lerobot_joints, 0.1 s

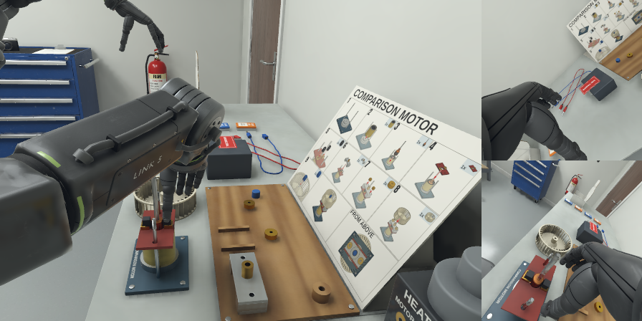R joints 84 45 -84 102 111 -63 -27, 463 -73 982, -16 2 -99, 13 99 0, 68, tips 12 0 104, 18 79 106, 4 82 105, -10 83 103, -23 83 88. L joints 43 115 -20 118 107 -67 19, 384 421 1169, 0 0 -100, -100 0 0, 81, tips 13 10 103, 18 -89 104, 3 -90 105, -11 -90 102, -24 -88 86. Torso joints 704. Base. Camera 487 -562 1266, 16 90 -40, 99 -16 4
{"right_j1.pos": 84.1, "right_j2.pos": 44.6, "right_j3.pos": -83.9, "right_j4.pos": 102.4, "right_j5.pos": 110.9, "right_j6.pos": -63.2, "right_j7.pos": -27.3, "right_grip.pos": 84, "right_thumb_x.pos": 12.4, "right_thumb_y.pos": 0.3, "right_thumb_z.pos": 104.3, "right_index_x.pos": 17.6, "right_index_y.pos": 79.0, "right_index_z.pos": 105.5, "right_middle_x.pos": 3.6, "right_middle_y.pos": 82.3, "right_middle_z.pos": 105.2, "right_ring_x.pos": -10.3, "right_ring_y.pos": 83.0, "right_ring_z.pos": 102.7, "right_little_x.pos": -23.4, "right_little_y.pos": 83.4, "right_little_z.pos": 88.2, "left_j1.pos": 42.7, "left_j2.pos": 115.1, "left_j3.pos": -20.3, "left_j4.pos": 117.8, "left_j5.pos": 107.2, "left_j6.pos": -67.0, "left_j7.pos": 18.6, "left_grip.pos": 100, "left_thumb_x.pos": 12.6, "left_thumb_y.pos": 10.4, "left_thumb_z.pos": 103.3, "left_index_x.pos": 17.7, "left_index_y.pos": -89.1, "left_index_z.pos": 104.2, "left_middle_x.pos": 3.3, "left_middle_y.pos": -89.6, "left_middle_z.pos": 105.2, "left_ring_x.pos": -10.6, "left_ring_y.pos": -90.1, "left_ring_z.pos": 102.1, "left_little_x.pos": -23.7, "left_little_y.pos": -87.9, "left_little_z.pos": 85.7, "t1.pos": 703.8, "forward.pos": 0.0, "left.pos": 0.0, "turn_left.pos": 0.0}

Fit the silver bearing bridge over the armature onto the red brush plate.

{"right_j1.pos": 86.2, "right_j2.pos": 46.9, "right_j3.pos": -83.9, "right_j4.pos": 100.5, "right_j5.pos": 106.7, "right_j6.pos": -60.8, "right_j7.pos": -19.7, "right_grip.pos": 59, "right_thumb_x.pos": 12.4, "right_thumb_y.pos": 13.0, "right_thumb_z.pos": 104.3, "right_index_x.pos": 17.6, "right_index_y.pos": 68.3, "right_index_z.pos": 105.5, "right_middle_x.pos": 3.6, "right_middle_y.pos": 70.5, "right_middle_z.pos": 105.2, "right_ring_x.pos": -10.3, "right_ring_y.pos": 72.7, "right_ring_z.pos": 102.1, "right_little_x.pos": -22.9, "right_little_y.pos": 74.0, "right_little_z.pos": 91.7, "left_j1.pos": 42.6, "left_j2.pos": 115.0, "left_j3.pos": -20.2, "left_j4.pos": 117.8, "left_j5.pos": 107.1, "left_j6.pos": -67.0, "left_j7.pos": 18.6, "left_grip.pos": 100, "left_thumb_x.pos": 12.6, "left_thumb_y.pos": 10.4, "left_thumb_z.pos": 103.3, "left_index_x.pos": 17.7, "left_index_y.pos": -89.1, "left_index_z.pos": 104.2, "left_middle_x.pos": 3.3, "left_middle_y.pos": -89.6, "left_middle_z.pos": 105.2, "left_ring_x.pos": -10.6, "left_ring_y.pos": -90.1, "left_ring_z.pos": 102.1, "left_little_x.pos": -23.7, "left_little_y.pos": -87.9, "left_little_z.pos": 85.7, "t1.pos": 703.8, "forward.pos": 0.0, "left.pos": 0.0, "turn_left.pos": 0.0}
